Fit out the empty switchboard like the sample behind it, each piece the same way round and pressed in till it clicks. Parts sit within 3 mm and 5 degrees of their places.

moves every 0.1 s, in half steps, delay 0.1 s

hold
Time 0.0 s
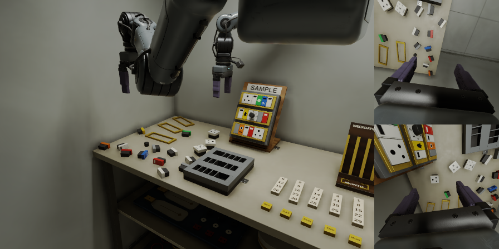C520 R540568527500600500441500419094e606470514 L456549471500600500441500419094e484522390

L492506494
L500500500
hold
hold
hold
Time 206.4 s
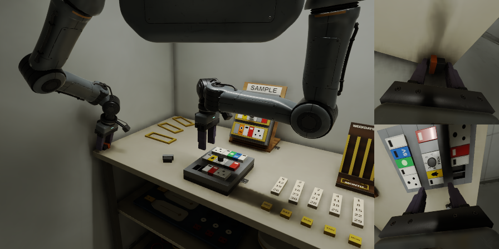C520 R518602463500600500441500419055e580551401 L405624510469594514458500409046e397528432

hold
L500500500500500500464
hold
L500500500
L500498500
L502486498
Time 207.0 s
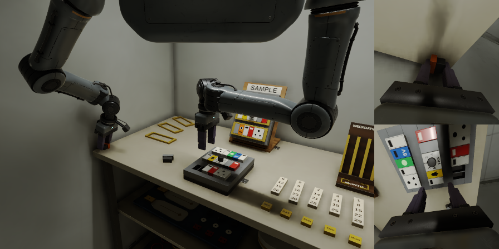C520 R518602463500600500441500419055e580551401 L404624510469594514458500409032e397528432

L504472498500504500500
L516462491500516500500
L529458485500532500500e467474485
L545474474500556500500
L553498470500572498500
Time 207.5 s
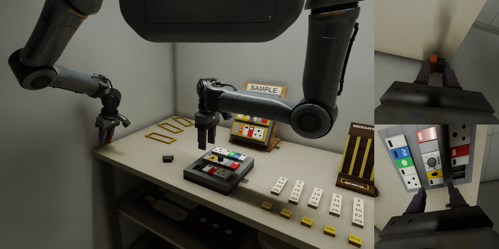C520 R518602463499600500441500419055e580551401 L409615507472594520442500419032e393524430

L547524470500562498500
L533538481500544500500
L520538491500522500500
L506528500500506500517
L500516500
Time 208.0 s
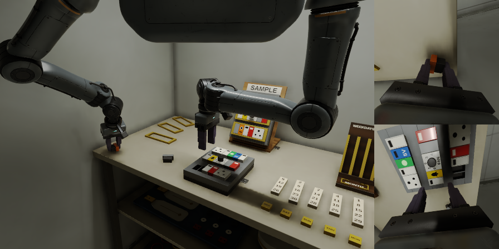C520 R518602463500600500441500419055e580551401 L419622502483594529413500450032e387519426

hold
hold
hold
hold
L500498500
L500490498
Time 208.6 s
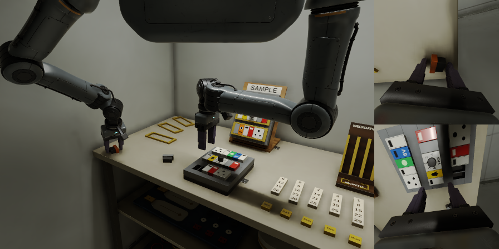C520 R518602463500600500441500419055e580551401 L419623502483594529413500450049e388520427

L502478496
L504462494
L504450494
L500456496
L500470498
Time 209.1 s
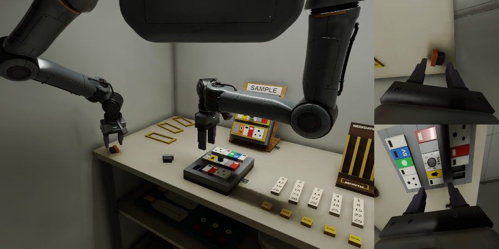C520 R518602463499600500441500419055e580551401 L419615500483594530413500450049e385517425

L502486500
hold
L500500500
hold
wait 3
L500500500496514498505e492486508
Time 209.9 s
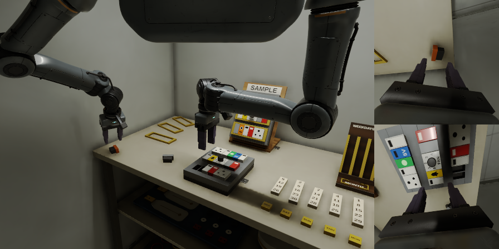C520 R518602463500600500441500419055e580551401 L419611500483594529413500450049e383515425

L502500502492530494500
L498498502484550495500
L500498498476570495500
L498496496472582497500
L496496496472586501500
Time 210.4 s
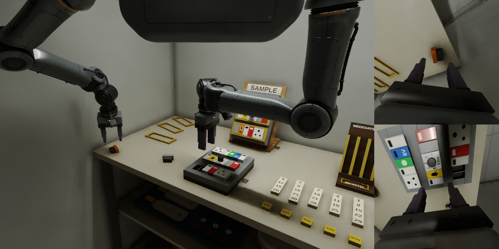C520 R518602463500600500441500419055e580551401 L420611500496598522401499486054e382511429

L494496496472588505500
L492496494472588511500
L492496496475586515500
L490500498479580519500
L490514500485562517500
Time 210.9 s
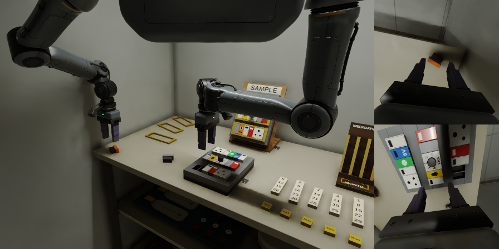C520 R518602463500600500441500419055e580551401 L418610499497600496423500564054e387511443

L492526500490542512500
L496528500496522506500
R500500500 L498524500
L500514500500500502500
hold
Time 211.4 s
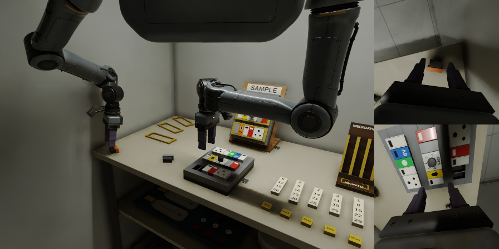C520 R518602463500600500441500419055e580551401 L416615499485599491450500587054e393514449

L500500500
hold
hold
hold
hold
L498510498
